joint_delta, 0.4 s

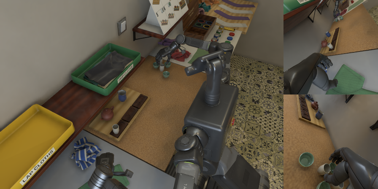R joints 84 84 -77 82 121 -56 -59, 506 -492 76, 15 0 -99, 70 70 11, 47, tips 14 16 124, 21 78 125, 4 78 125, -13 79 121, -28 81 109. L joints 70 108 -63 117 132 -56 -57, 348 392 125, 6 -8 -99, -56 82 -10, 46, tips 15 -16 124, 21 -77 125, 4 -78 125, -13 -78 122, -28 -80 109. Torso joints 175. Base. Camera 13 690 1047, 35 -60 -72, -87 -49 0

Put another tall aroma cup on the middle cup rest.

R481499494498511521483499t500501500i500499500m500500500r500499500l501499500 L500500500500500500500501t500500500i500500500m500500500r500500500l500500500 B500500500
